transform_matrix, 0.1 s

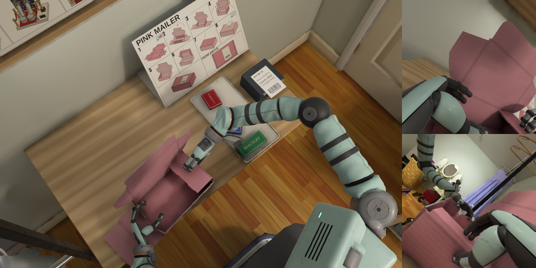R 536 28 935, -4 49 -87, -7 87 49, 34, tips 13 15 104, 18 61 105, 3 62 106. L 506 228 938, 29 -95 -11, -95 -28 -11, 55, tips 11 -5 105, 18 -73 105, 0 -72 106. Base. Camera 217 257 2222, 28 -23 -93, -64 -77 0
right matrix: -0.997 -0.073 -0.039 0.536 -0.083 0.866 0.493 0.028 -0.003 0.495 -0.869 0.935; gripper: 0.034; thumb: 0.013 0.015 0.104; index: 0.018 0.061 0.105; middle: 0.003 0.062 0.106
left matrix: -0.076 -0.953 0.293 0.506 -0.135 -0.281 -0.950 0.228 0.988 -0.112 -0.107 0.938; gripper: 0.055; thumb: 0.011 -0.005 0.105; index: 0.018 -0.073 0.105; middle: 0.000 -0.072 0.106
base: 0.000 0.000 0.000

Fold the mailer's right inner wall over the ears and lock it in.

right matrix: -0.996 -0.082 -0.041 0.538 -0.091 0.907 0.410 0.030 0.004 0.413 -0.911 0.930; gripper: 0.018; thumb: 0.011 0.020 0.104; middle: 0.003 0.060 0.105
left matrix: -0.053 -0.955 0.290 0.507 -0.109 -0.284 -0.953 0.227 0.993 -0.082 -0.089 0.930; gripper: 0.054; thumb: 0.011 -0.006 0.104; index: 0.018 -0.072 0.105; middle: -0.003 -0.072 0.105
